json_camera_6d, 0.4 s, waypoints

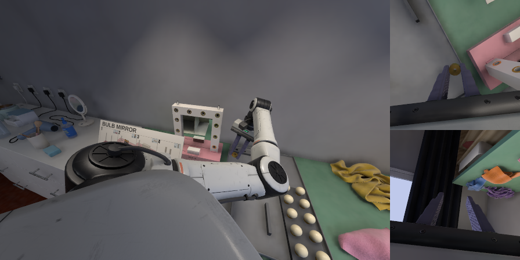R 545 376 33, 87 43 26, 2 -54 84, 56. L 198 119 665, -21 81 55, -76 -49 42, 26. Base. Head 65 33. Camera 567, 0 -84 -55
{"right": {"position": [0.545, 0.376, 0.033], "rotation": [-0.501, 0.723, 0.475, 0.016, -0.542, 0.840], "gripper": 0.056}, "left": {"position": [0.198, 0.119, 0.665], "rotation": [-0.611, 0.332, -0.718, -0.763, -0.489, 0.423], "gripper": 0.026}, "base": [0.000, 0.000, 0.000], "head": [1.135, 0.577]}

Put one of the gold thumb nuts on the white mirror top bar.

{"right": {"position": [0.545, 0.375, 0.033], "rotation": [-0.501, 0.723, 0.476, 0.016, -0.542, 0.840], "gripper": 0.056}, "left": {"position": [0.122, -0.015, 0.604], "rotation": [-0.475, 0.170, -0.863, -0.783, -0.530, 0.327], "gripper": 0.000}, "base": [0.000, 0.000, 0.000], "head": [1.133, 0.577]}
